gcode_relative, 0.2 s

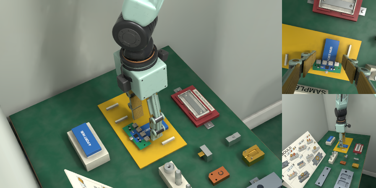R 512 -507 51, 0 0 -100, -7 100 0, 81. Camera 836 198 996, -28 -62 -73, -87 49 -8

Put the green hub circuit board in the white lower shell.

G91 G1 X-0.1 Y-0.2 Z-4.6
